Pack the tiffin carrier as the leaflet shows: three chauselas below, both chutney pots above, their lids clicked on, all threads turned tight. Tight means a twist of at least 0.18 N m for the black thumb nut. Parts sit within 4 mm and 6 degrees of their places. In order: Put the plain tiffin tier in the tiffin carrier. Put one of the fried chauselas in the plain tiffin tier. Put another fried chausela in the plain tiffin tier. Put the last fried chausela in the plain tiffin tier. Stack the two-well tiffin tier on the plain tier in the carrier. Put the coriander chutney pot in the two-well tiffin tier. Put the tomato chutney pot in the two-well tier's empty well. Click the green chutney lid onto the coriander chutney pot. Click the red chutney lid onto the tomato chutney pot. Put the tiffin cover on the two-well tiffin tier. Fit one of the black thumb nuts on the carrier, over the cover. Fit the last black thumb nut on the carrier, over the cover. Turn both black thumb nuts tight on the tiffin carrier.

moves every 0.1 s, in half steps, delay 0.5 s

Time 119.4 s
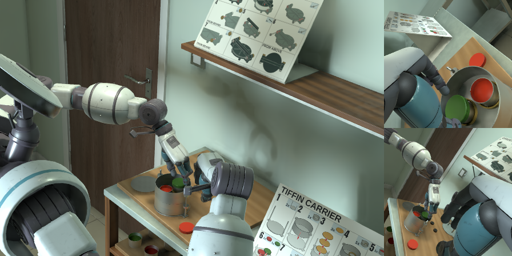C528 R525711569494591542488458590033t522531653i534584654m509585654e514755450 L509770672521597515436502577027t521476653i522411655m509446593e375718717

L500502500493500507500t500500501i500501500m499500500
L500504500495500507500t500498500i500501500m500500501
L502506501498498503500t501490498i501507498m500500498
L500508503499498502500t500499500i500498501m500500501
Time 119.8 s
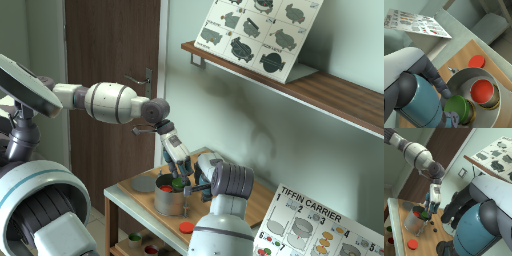C528 R525711569494591542488458590033t522531653i534584654m509585654e514756450 L509771673516598511436502576012t521465653i523418655m509446593e377718716

L499510502t499503501i499495502m500500501
L500514500t499507502
L500520500t499508502i499494501
L499526502t500508502i499494501
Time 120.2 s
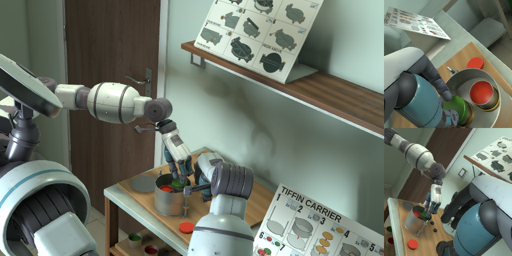C528 R525711569494591542488458590033t522531653i534584654m509585654e514755450 L509771673512599507435503576007t522462653i524424654m508446592e378719716

L500532503t500508502i499494501
L500536503i499494501
Lt501509502
Lt502510502i500498500
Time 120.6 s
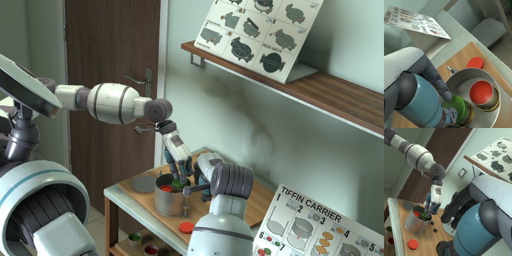C528 R524711568494591542488458590033t522531653i534584654m509585654e514755450 L509772672512599507435503576004t521459652i524424654m509446593e379719716

L501524506i500502500e494502501
L501512506t503512503i500500499
L501496506t503516502i499496500
L499482504t503517502i499493500
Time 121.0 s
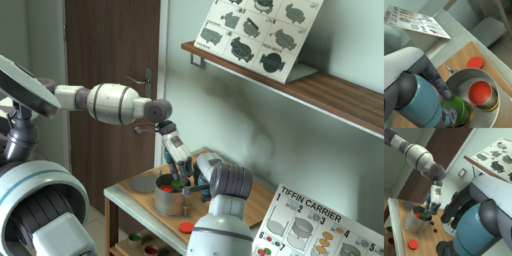C528 R524711568494591542488458590033t522531653i534584654m509585654e513756450 L509772672512599508435502576007t520460652i523419655m509445593e379719716

L499468502t500505499i499495500
L498466499t499495499i500499500
L500480497t499492499
L501494498
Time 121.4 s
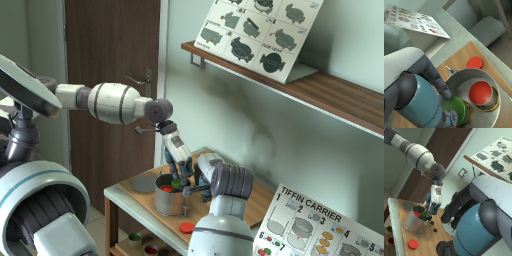C528 R525711568494591542488458590033t522531653i534584654m509585654e514756450 L509772672511599508435501576012t521466654i523420654m509445593e379718716

L502500501
hold
hold
hold
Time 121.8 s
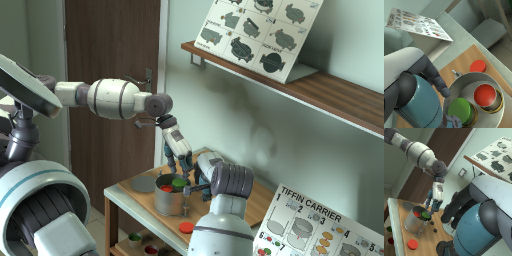C528 R525711569494591542488458590033t522531653i534584654m509585654e514755450 L509766673512599507435502576023t522473654i522414655m509445593e379717716

L506490475496496502500t499504500i499497500
L514480446493492507500t499507500i499493500e530486496
L522476420490488510500t500510500i499490500e546482494
L525484405486484512500t500510500i499489500e553486491
L525514405485482514500e553502488
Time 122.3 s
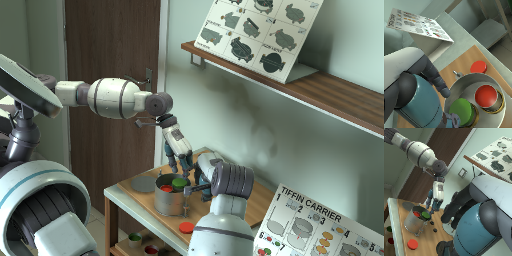C528 R525711569494591542488458590033t522531653i534584654m509585654e514755450 L509766673512599507435503576019t522470654i523414655m509445593e379716716

L522544413486482512500e549516486
L519574425486482512500i500499500e542534486
L514584442486484510500e532542486
L509578463491488506500
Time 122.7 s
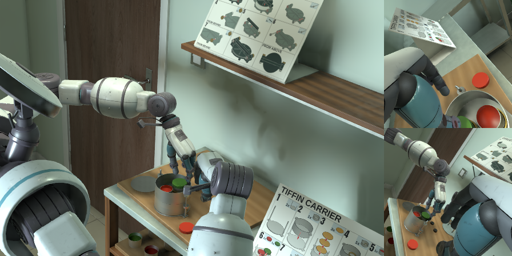C528 R525711569494591542488458590033t522531653i534584654m509585654e514755450 L511762662507600502431503572029t521476654i522408655m509445593e385714715

L504560481496494502500
L500532493
hold
hold
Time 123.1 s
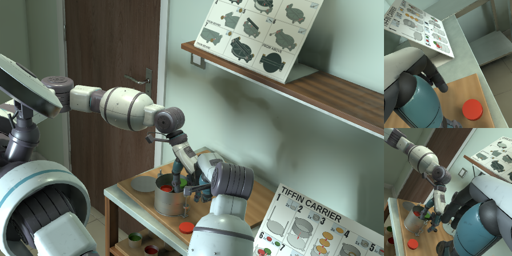C528 R525711569494591542488458590033t522531653i534584654m509585654e514755450 L516770643497600492421502561039t521483654i521401655m509445593e396717712

hold
L502520501499500502500
L503540500
L501546498
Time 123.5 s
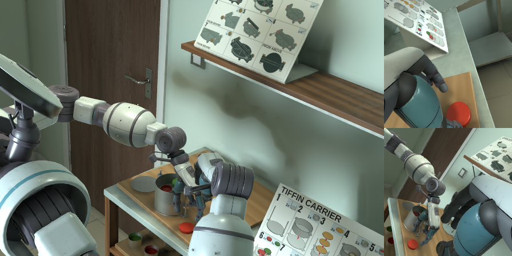C528 R525711569494591542488458590033t522531653i534584654m509585654e514755450 L517783637494599488418502557039t521483654i521401655m509445593e399724711

L501540498t500498500i500502500e500512497
L498534499t500495500i500505500
L498528499i500505500
L498518499t500495500i500505500
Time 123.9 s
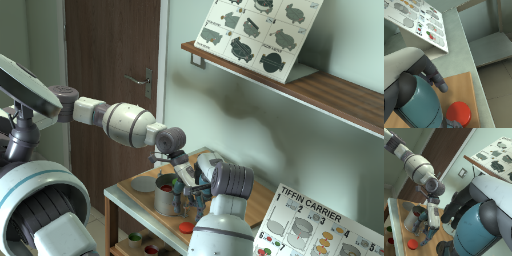C528 R525711569494591542488458590033t522531653i534584654m509585654e514755450 L517784637494599487418502557039t521483654i521401655m509445593e399724710

Lt500496500i501506500
hold
Lt500500499i500502500
Lt500496499i500504499m500500499
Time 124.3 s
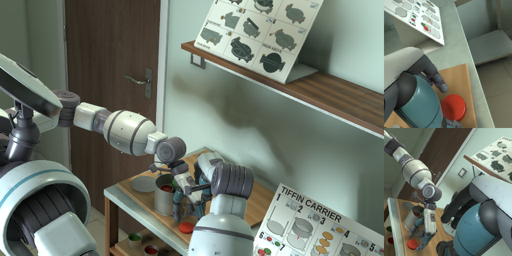C528 R525711569494591542488458590033t522531653i534584654m509585654e514755450 L517793637493599487418502557037t521481654i521403655m509445593e399728709

Lt500495499i500505499m500501496
hold
Lm500500496
Lt501494500m500500496
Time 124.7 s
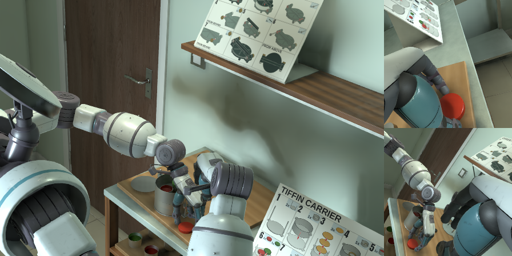C528 R525711569494591542488458590033t522531653i534584654m509585654e514756450 L517795637493599488418501557031t521479654i522408655m509445593e399729709

Lm500500496
Lm500500496
hold
hold
L500500500
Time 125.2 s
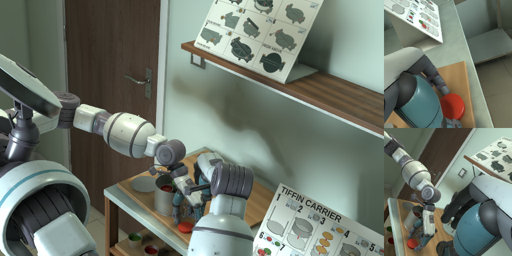C528 R525711569494591542488458590033t522531653i534584654m509585654e514756450 L517795637493599488418501557031t521479653i522409655m509446589e399729709

L500496500
L500492500
L500486500
L500472500
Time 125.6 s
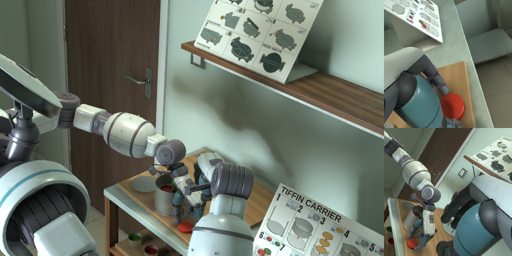C528 R525711569494591542488458590033t522531653i534584654m509585654e514756450 L517795637493599488418501557031t521479653i522409655m509446583e399729709

L499454502
L498436503500504500500
L495424507500508500500e500462507
L494414513500512500500e500456507
L489410519499514502500e494458508
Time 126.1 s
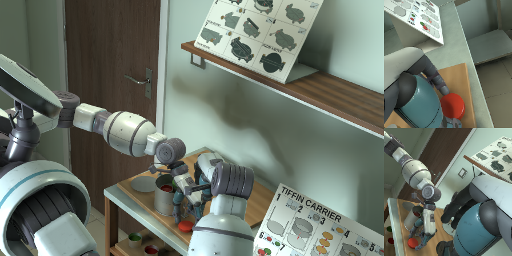C528 R525711569494591542488458590033t522531653i534584654m509585654e514755450 L517793637493599487418502557030t522478653i522409655m509446583e399729709

L475420536499516502500
L462434554500518503500
L450462570500516503500
L446488579499514502500e444500514
